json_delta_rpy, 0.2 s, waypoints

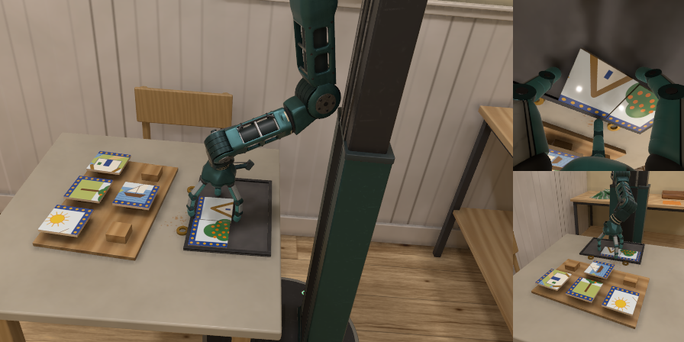R 236 -3 773, 6 3 -100, -4 100 3, 124, tips 0 -71 152, 61 35 153, -61 35 153. Base. Camera 112 1017 1599, 2 -83 -56, -100 -7 7

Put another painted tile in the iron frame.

{"arm": {"position": {"x": 2.6, "y": 1.6, "z": -0.1}, "rotation": {"roll": -0.1, "pitch": 0.5, "yaw": 1.5}, "thumb": {"thumb_x": 0.0, "thumb_y": 0.0, "thumb_z": -0.1}, "index": {"index_x": -0.2, "index_y": -0.4, "index_z": -0.1}, "middle": {"middle_x": -0.5, "middle_y": 0.0, "middle_z": -0.1}}}
